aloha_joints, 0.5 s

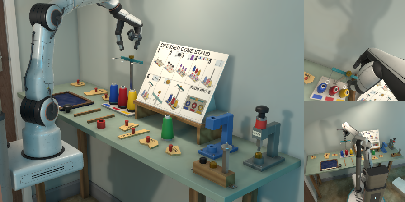R joints -23 6 81 -41 74 17, 638 192 1120, 0 3 -100, 98 -18 0, 34, tips 22 28 177, 22 105 178, 9 62 106, -14 57 94, -30 56 85. Torso joints 376. Base. Camera -618 -1506 1490, 61 74 -30, 77 -64 0
[-0.400, 0.097, 1.405, -0.716, 1.292, 0.303, 0.25, 0.022, 0.028, 0.177, 0.022, 0.105, 0.178, 0.009, 0.062, 0.106, -0.014, 0.057, 0.094, -0.030, 0.056, 0.085, 0.376, 0.000, 0.000, 0.000]

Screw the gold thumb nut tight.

[-0.608, -0.082, 1.545, -1.053, 1.600, 0.826, 0.33, 0.022, 0.020, 0.177, 0.022, 0.112, 0.178, 0.009, 0.062, 0.105, -0.014, 0.057, 0.094, -0.030, 0.056, 0.085, 0.376, 0.000, 0.000, 0.000]
